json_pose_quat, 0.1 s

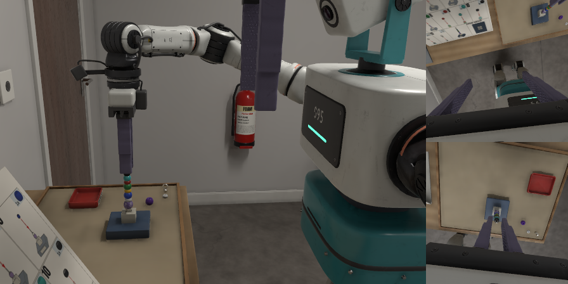R 498 -151 162, 1 0 -100, 7 -100 0, 23. L 278 126 370, 0 0 -100, 0 -100 0, 128. Base. Camera 361 628 453, -5 -95 -29, -100 5 2
{"right": {"position": [0.498, -0.151, 0.162], "rotation": [0.001, 0.999, 0.036, 0.004], "gripper": 0.023}, "left": {"position": [0.278, 0.126, 0.370], "rotation": [0.001, 1.000, 0.000, -0.001], "gripper": 0.128}, "base": [0.000, 0.000, 0.000]}

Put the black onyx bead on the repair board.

{"right": {"position": [0.498, -0.151, 0.153]}}
